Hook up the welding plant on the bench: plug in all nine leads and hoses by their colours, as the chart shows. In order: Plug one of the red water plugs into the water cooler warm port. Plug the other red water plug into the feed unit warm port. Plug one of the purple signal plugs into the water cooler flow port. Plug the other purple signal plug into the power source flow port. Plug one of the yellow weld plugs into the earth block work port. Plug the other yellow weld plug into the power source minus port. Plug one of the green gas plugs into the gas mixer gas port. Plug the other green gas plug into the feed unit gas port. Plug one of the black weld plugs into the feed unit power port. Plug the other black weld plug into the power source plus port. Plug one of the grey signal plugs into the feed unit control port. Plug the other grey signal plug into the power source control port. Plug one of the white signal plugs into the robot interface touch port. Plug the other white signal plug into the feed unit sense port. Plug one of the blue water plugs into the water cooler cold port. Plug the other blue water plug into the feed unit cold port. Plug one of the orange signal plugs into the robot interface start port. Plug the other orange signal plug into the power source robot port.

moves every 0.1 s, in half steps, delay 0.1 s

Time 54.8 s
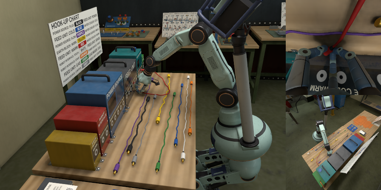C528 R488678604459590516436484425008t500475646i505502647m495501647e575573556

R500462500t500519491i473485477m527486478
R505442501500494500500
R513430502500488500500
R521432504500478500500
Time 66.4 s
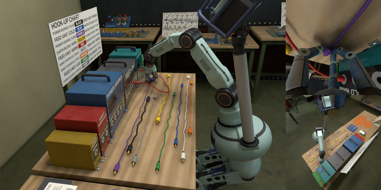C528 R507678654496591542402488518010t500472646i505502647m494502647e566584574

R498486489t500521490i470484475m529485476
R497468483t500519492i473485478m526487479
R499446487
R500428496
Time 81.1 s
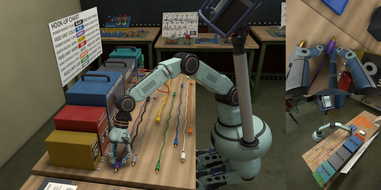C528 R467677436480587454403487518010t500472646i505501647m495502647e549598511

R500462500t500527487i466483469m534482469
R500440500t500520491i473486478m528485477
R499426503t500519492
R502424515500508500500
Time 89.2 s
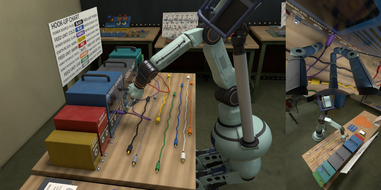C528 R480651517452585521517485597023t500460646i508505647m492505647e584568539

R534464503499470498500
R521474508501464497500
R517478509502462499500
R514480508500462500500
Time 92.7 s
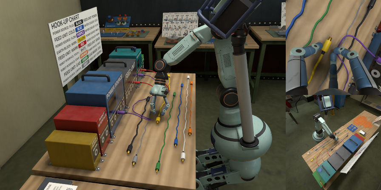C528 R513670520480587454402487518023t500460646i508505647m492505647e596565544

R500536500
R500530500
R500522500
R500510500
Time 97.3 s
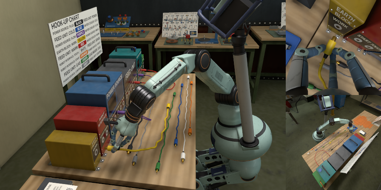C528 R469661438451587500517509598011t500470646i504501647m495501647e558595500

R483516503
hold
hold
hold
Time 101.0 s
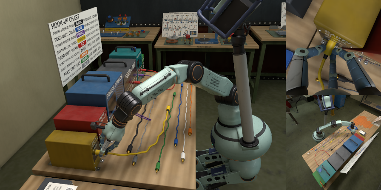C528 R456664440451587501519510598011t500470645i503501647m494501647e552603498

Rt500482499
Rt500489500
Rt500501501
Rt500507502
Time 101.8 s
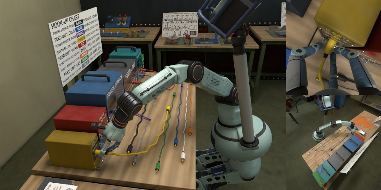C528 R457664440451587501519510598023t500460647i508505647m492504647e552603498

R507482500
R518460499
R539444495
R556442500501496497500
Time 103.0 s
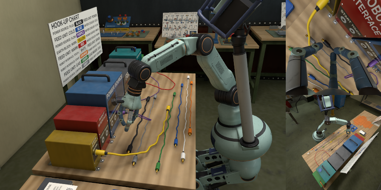C528 R482648470476596490483506598023t500461647i508505647m492504647e568577525

R534496585511470479500
R533498583512470481500
R534500582512470481500
R534502582513468483500
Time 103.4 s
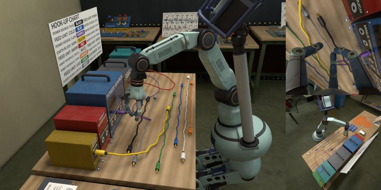C528 R489648486489599493464503593023t500461647i508505647m492504647e571575530

R533504580516468484500
R535504579516470484500
R534506577517470485500
R534508577518470487500
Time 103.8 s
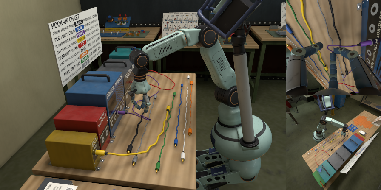C528 R498649506502600504440498580023t500461647i508505647m492504647e576572536

R535510575519470489500
R536510576520468491500
R535510575518470492500
R535510575518470492500
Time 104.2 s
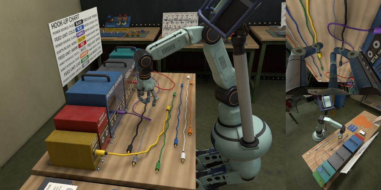C528 R506651522506598518423493564023t500461647i508505647m492504647e581569539

R537512574521468492500
R538514573520468495500
R538512573521468497500
R537512571520470498500
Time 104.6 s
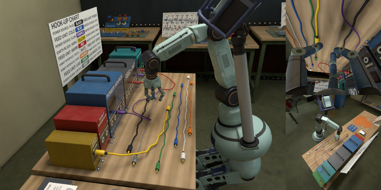C528 R514654539503594533410488542023t500461647i508505647m492504647e590566543

R533522564518472499500
R529532553516476500500
R516536530
R505538509504496500500
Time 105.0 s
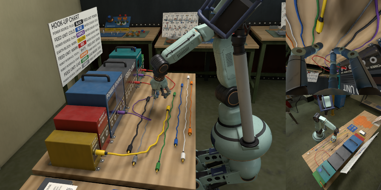C528 R519660551497590542404485525023t500461647i508505647m492504647e596565545

R500526500
hold
hold
hold
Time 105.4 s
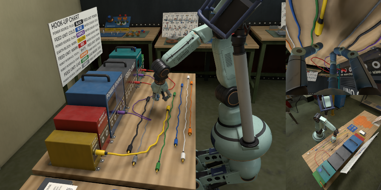C528 R519663551497590544404485524023t500461647i508505647m492504647e594565544

hold
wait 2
R509510492497498495500
R520522483495496487500
R528532477495496480500
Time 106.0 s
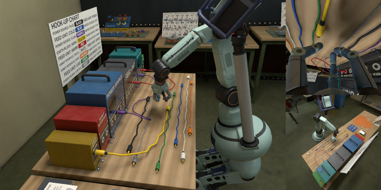C528 R522665549500591542403490523023t500461647i508505647m492504647e594565544

R532538472493494476500
R528542477493496481500
R517544485497498488500
R508536493499498494500
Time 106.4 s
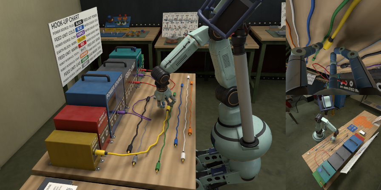C528 R528674544512591539402504520023t500461647i508505647m492504647e587567542

R502526496
R500512500
hold
hold
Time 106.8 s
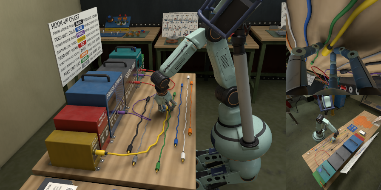C528 R528678544513591539402505520023t500461647i508505647m492504647e585568542

hold
Rt500505500i496497500m505498500
hold
Rt500505500i496497500
Rt500505500
Rt500505500i496499499
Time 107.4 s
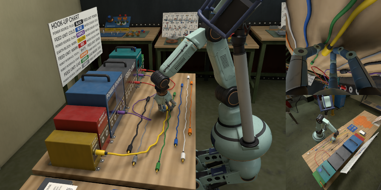C528 R528678544513591539402505520017t500465647i507503648m494503648e585568542

Rt500503500
Rt500511496i484492489m516491489
Rt500522491i472484477m529484477
Rt500530485i464480464m536480464
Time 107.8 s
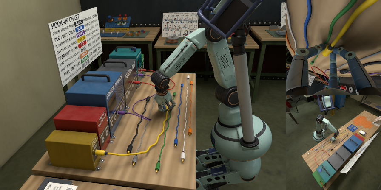C528 R528678544512591539402505520012t500469646i506502647m495502647e585568542

R500498500t500528486i465481465
R500480500t500529486i464481465m535481465
R499458498t500528487i464481466
R491442489501492502500
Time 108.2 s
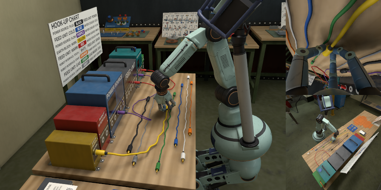C528 R528676544513591539402505520010t500471645i505502647m496501647e586567542

R480434474501482502500
R470444462499472503500
R465462456500466504500
R461468453500464504500
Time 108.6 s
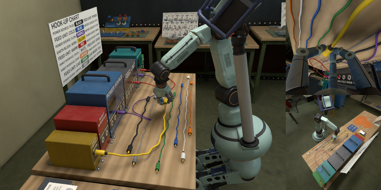C528 R523662538504592540400503504010t500471646i505502647m496501647e591566543

R460468452500464504500
R463470452500464504500
R463472452498464504500
R463474452498464504500
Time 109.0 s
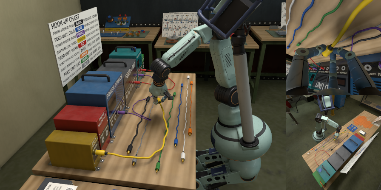C528 R515656528492591540402500479010t500471646i505502647m496501647e591566542

R464480454499464505500
R464484454497464506500
R464486454496462505500
R464492454498464504500
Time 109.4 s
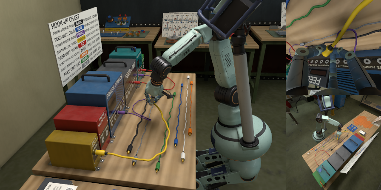C528 R506651518478591534412496453010t500471646i505502647m496501647e589566541

R464496454498464504500
R465500456497464502500
R464504459495464503500
R462510455496462505500
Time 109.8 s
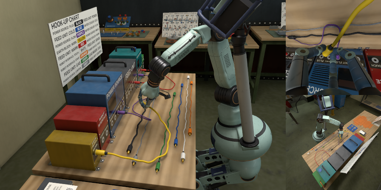C528 R498650507468591525428494431010t500471646i505502647m496501647e587567539

R465514456496464505500
R466514458495464503500
R464516459495462503500
R464518459495464503500
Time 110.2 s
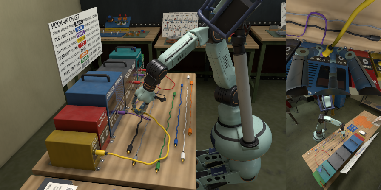C528 R490653497460591512451490414010t500471646i505502647m496501647e583569536

R462520460496464500500
R458524464496468500500
R458530472497474502500
R461532486497484502500
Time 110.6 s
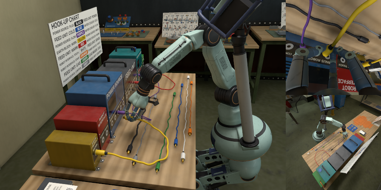C528 R481658488458591498475487404010t500471646i505502647m496501647e576572533

R469528499
R483518503
hold
R500498500
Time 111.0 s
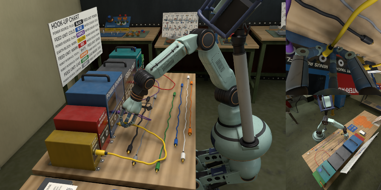C528 R474664486458591494482485403010t500471646i505502647m496501647e571575530

hold
hold
hold
hold
R488496500
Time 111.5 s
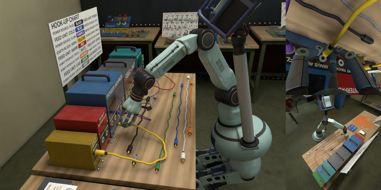C528 R474663486458590494482485403010t500471646i505502647m496501647e571575530

R475492501
R475494501
R480498502
R486500504
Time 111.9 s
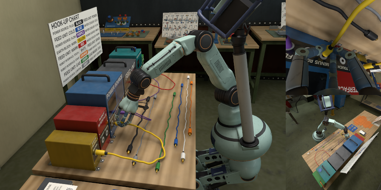C528 R470662486458590494482485403010t500471646i505502647m496501647e568576530

R490500503501500502500
R494500501
hold
hold
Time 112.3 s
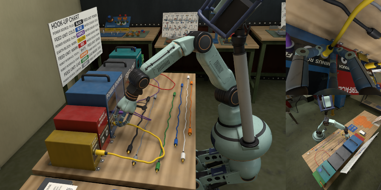C528 R468662486457590494482485403010t500471646i506502647m496501647e567577529

R492500502
R486500504
R481500504i464481465
R481500504
R479498503m534481466
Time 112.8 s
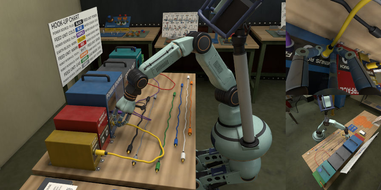C528 R467662487458590494482485403010t500471646i506501647m497501646e565578529

R477500504
R481502504
hold
hold
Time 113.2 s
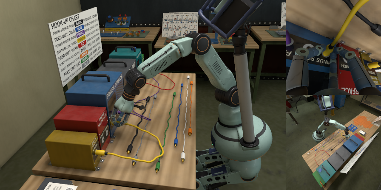C528 R465662487458591494481485403010t500471645i507501647m498501646e564579528

R497500502
R506500499
R508500498
hold
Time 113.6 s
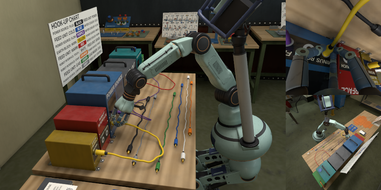C528 R466662487457590494481485403010t500471645i506502647m497501647e565578529

hold
hold
hold
R504500500t500494500i495499496m503499496
Rt500491500i502503499m495504500
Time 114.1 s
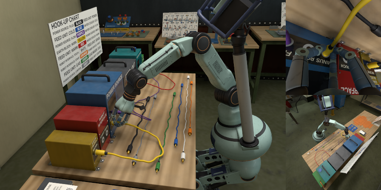C528 R466662487457590494482485403011t500470646i506502647m496501647e566578529

Rt500488500
hold
Rt500499500i501501500
R500500500t500503501
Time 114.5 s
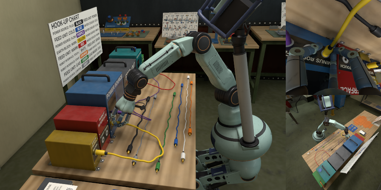C528 R466662487457590494482485403024t500459646i508504646m492505647e566578529

hold
hold
hold
hold
R508482498
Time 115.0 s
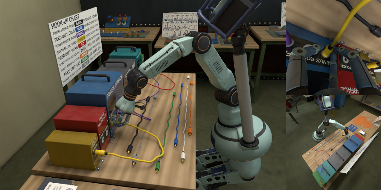C528 R466662487457590494482485403022t500463647i509505646m492505647e566578529

R518462494
R537446492
R555444498500504500500
R563456523500514500500
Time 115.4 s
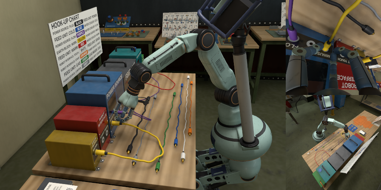C528 R474652486457590495481485403022t500463647i509505646m492505647e574573532

R563472551499524498500
R560484569499532498500
R555492577501536497500
R551496579502536499500
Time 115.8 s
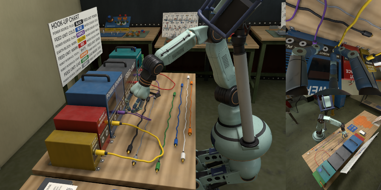C528 R487648500457590504460484410022t500463647i509505646m492505647e586567539

R552498581502536499500
R551498579499536498500
R551498582499538498500
R551498582502538499500
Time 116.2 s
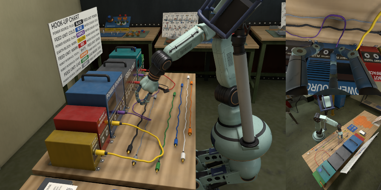C528 R498647518459590515437484424022t500463647i509505646m492505647e598564546

R550500580502536499500
R552502581502536499500
R552504581502536499500
R551506582502536499500
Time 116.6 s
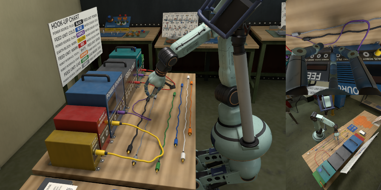C528 R510648537465590525419484444022t500463647i509505646m492505647e609563549

R551506582501536497500
R552508581501536497500
R553510582502536499500
R551512582502536499500
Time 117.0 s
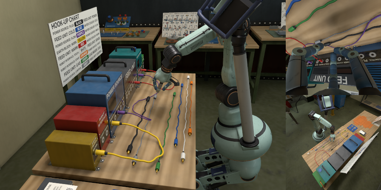C528 R520649553472590533408485465022t500463647i509505646m492505647e616563548

R551514582500536500500
R551514582500536500500
R554514584502536499500
R553514582502536499500
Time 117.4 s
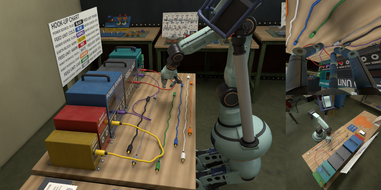C528 R533653573483591539401484494022t500463647i509505646m492505647e623563541

R552516583502536499500
R545524573502532499500
R537532559502526499500
R520538534502516499500
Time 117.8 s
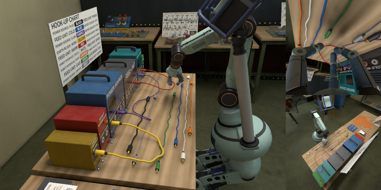C528 R543658589493591542403485518022t500463647i509505646m492505647e620563535

R507538512
R501524502
hold
hold
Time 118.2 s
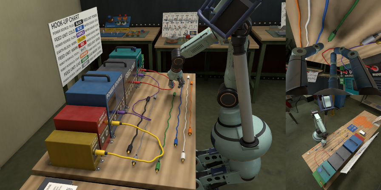C528 R545663591495590543403485520022t500463647i509505646m492505647e617563536

hold
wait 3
R495514499499500498500
R492530498500500496500
R489542497499502494500
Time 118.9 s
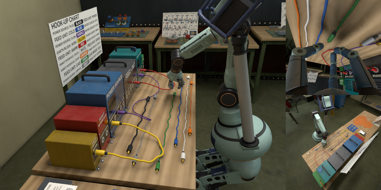C528 R544666591496590542403487520022t500463647i509505646m492505647e614562538

R491546496497502495500
R495542499
R497534499
R499526498
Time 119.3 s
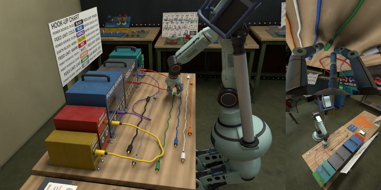C528 R542675590499591541403489521022t500463647i509505646m492505647e605563541

R502518499
R502510499
hold
hold
Rt500504500i496498500m504497500
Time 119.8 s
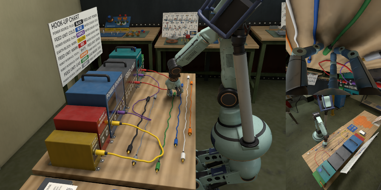C528 R543678590499591541403489521022t500463646i509505646m492505647e604563541

R498500501
Rt500504500i496498500m504497500
Rt500504500
R500502500t500504500i497499499m503499499
Rt500504500
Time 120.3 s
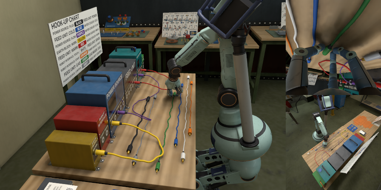C528 R542678590499591541403489521015t500468646i507503647m493503648e604563541

Rt500504500
Rt500504500
Rt500504500
R500502500t500500501
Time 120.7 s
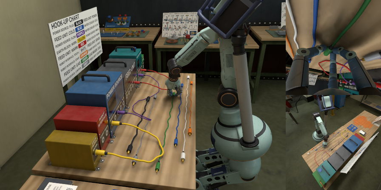C528 R542678590499591541403489521012t500472646i507503647m494503648e604563541

Rt500510496i484492490m517491489
R500498500t500521490i472485477m529484476
R500480500t500529485i465481466m536481465
R498456504t500522490i471485475m530485474
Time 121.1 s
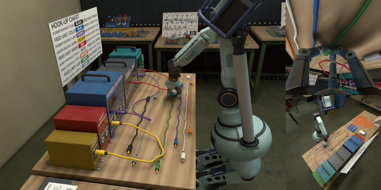C528 R542678590499591541403489521008t500474646i506501647m495501647e604563541

R486440520502492499500t500518492i474487479m527486478
R473438537501484497500
R457450558500476496500t500518492m527486478
R448462573500468496500
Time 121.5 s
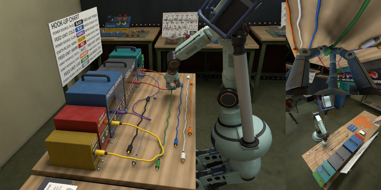C528 R539666594497591541402490515007t500475645i505502646m495501647e608563539

R444470577501464495500
R444470577501464495500t500521490i470485475m530485474
R444470577501464495500t500524488i468483471m532483470
R446470581502464496500t500526486i465482467m535482466
